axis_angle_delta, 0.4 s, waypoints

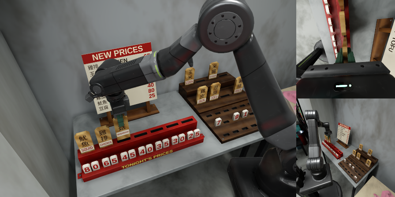R 250 552 153, 0 -1 -100, 93 36 -1, 11. Base. Camera -294 399 685, 79 5 -61, 3 -100 -5

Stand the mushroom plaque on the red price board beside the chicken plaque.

position: -0.1 0.1 -0.2; rotation: 0.94 0.22 0.26 0.2; gripper: 0.0
base: 0.0 0.0 0.0
